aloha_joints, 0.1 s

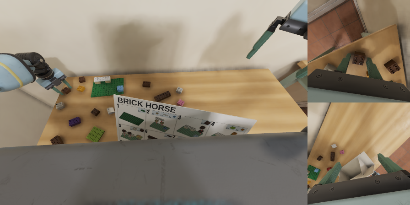R joints 134 68 -79 117 -71 110 -87, 400 -340 352, 0 0 -100, -65 -76 0, 110. L joints 103 46 -97 45 -84 70 -129, 599 507 21, 1 -1 -100, 80 -60 1, 48. Torso joints 402. Base. Head -3 60. Camera 182 -3 549, 50 -3 -87, -5 -100 0
[1.792, 0.806, -1.688, 0.786, -1.472, 1.230, -2.249, 0.43, 2.344, 1.194, -1.381, 2.051, -1.242, 1.924, -1.513, 1.00, 0.402, 0.000, 0.000, 0.000, -0.052, 1.052]

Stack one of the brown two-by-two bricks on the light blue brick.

[1.792, 0.807, -1.688, 0.786, -1.472, 1.230, -2.249, 0.07, 2.344, 1.194, -1.381, 2.051, -1.242, 1.924, -1.512, 1.00, 0.402, 0.000, 0.000, 0.000, -0.052, 1.052]
